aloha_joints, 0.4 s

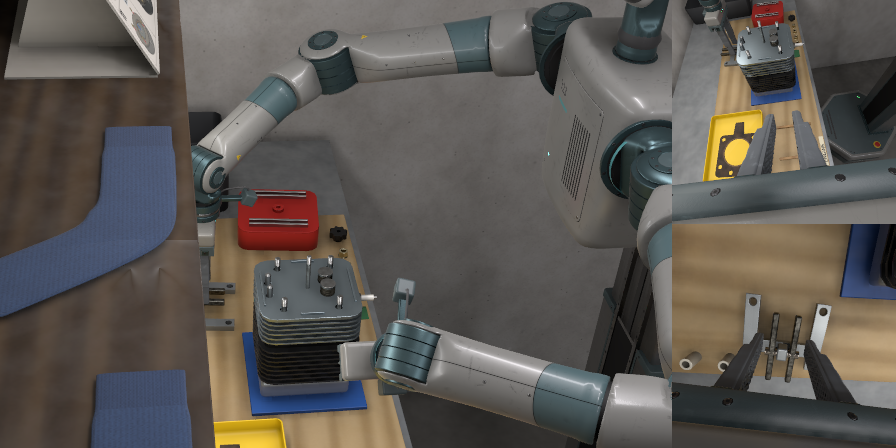R joints 73 26 -94 69 -100 74 -129, 707 -190 67, -1 0 -100, 10 100 0, 58. L joints 80 78 -83 109 -52 67 -68, 502 323 326, 0 -71 -71, -100 0 0, 24. Torso joints 888. Base. Camera 796 1455 1394, -16 -80 -58, -99 15 6
[1.390, 1.354, -1.443, 1.902, -0.910, 1.168, -1.192, 0.19, 1.280, 0.448, -1.642, 1.196, -1.746, 1.296, -2.260, 0.46, 0.888, 0.000, 0.000, 0.000]

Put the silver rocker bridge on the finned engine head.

[1.390, 1.355, -1.443, 1.903, -0.910, 1.168, -1.192, 0.19, 1.245, 0.431, -1.649, 1.153, -1.763, 1.257, -2.278, 0.46, 0.888, 0.000, 0.000, 0.000]
